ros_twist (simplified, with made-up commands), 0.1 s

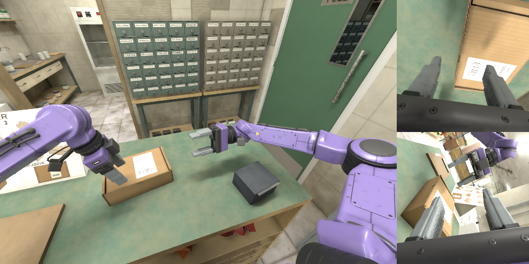R 488 -191 187, 3 100 0, 21 0 98, 60. L 512 57 152, 1 -26 -97, 100 1 1, 66. Base. Head -25 37. Camera 129 -37 537, 72 -34 -60, -43 -91 0

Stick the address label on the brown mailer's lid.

right_twist: {linear: {x: 0.000, y: 0.000, z: 0.000}, angular: {x: 0.00, y: 0.00, z: 0.00}}
right_gripper: {position: 0.060}
left_twist: {linear: {x: -0.103, y: 0.147, z: 0.062}, angular: {x: 0.00, y: 0.00, z: 0.00}}
left_gripper: {position: 0.066}
cmd_vel: {linear: {x: 0.000, y: 0.000}, angular: {z: 0.00}}
head: {pan: 0.00, tilt: 0.00}
